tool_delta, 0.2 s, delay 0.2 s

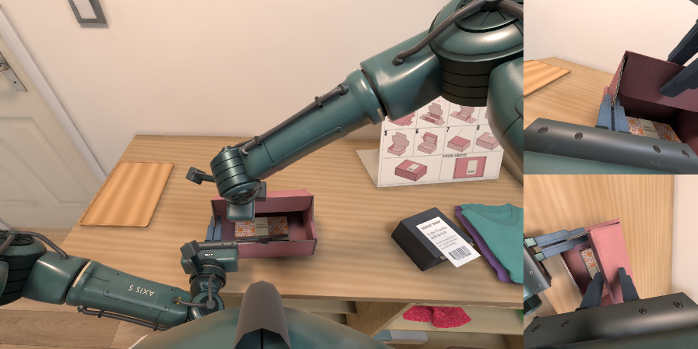R -35 434 354, 2 88 47, 2 -48 88, 28. L -108 495 340, -3 11 99, 100 -4 3, 2. Base. Head 0 45. Camera 597, 0 70 71, 100 0 0

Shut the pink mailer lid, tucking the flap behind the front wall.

R500499501498500500493 L499501499499500500498
